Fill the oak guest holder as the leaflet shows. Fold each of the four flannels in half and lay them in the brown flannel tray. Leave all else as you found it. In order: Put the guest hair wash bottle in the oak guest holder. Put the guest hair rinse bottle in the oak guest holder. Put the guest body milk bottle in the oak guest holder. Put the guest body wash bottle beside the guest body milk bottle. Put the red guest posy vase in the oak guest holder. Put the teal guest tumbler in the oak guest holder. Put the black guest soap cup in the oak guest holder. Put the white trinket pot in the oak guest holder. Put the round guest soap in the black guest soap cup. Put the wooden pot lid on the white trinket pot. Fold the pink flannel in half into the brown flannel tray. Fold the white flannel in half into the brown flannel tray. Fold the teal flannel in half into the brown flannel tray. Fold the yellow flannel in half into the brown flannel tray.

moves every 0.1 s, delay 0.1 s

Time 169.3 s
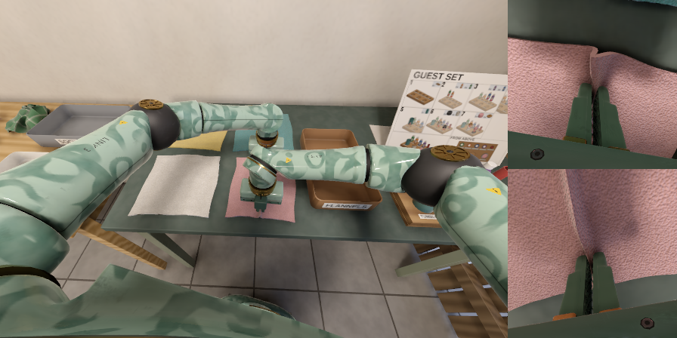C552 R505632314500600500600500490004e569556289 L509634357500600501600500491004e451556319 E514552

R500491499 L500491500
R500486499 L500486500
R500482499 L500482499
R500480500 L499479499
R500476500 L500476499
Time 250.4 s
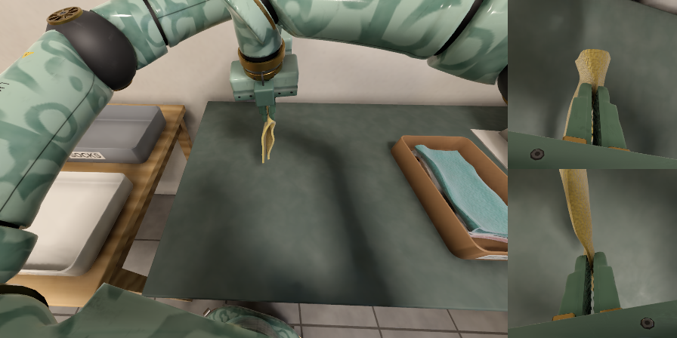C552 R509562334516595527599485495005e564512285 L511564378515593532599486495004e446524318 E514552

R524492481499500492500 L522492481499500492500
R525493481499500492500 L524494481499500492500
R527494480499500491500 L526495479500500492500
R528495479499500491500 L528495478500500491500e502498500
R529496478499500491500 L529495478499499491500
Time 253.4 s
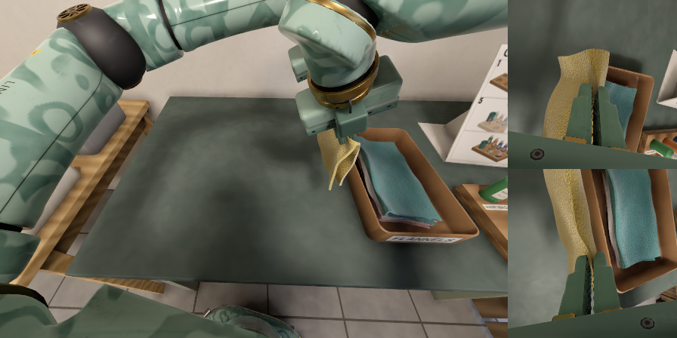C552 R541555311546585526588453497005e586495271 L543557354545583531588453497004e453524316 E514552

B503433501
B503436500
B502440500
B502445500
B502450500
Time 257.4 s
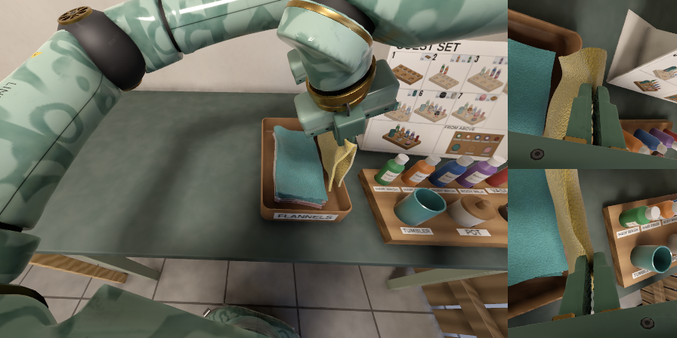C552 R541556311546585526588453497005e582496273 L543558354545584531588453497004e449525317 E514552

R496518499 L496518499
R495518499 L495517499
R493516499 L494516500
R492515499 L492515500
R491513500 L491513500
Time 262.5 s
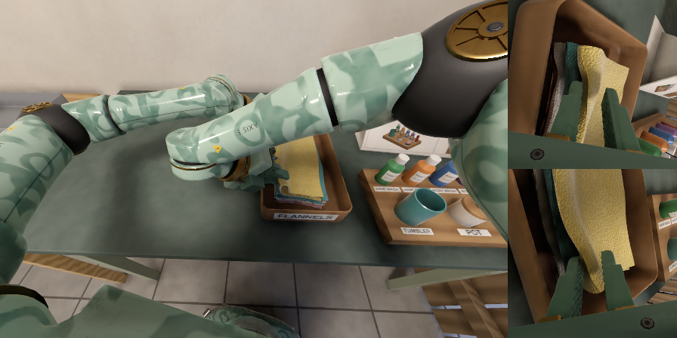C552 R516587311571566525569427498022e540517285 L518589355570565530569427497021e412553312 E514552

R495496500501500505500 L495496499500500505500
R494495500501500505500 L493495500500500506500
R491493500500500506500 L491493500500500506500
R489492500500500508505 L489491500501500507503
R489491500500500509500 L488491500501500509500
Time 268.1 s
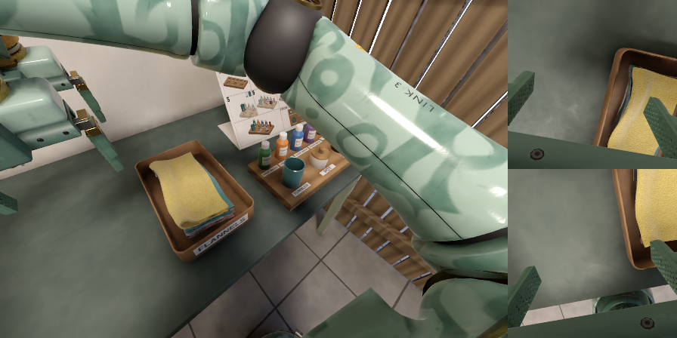C546 R436549289489599513579500562110e507513306 L409551323487598516579500561110e393511247 E474546

done
